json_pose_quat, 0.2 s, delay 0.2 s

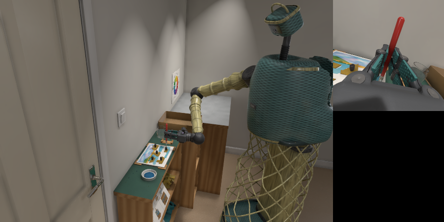R 654 -312 129, 87 -50 0, -50 -87 3, 12. Camera 1033 1161 944, -23 -89 -38, -97 24 1
{"arm": {"position": [0.654, -0.312, 0.129], "rotation": [0.193, 0.685, -0.172, 0.682], "gripper": 0.012}}

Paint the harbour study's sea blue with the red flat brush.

{"arm": {"position": [0.647, -0.322, 0.128], "rotation": [0.176, 0.681, -0.189, 0.685], "gripper": 0.000}}
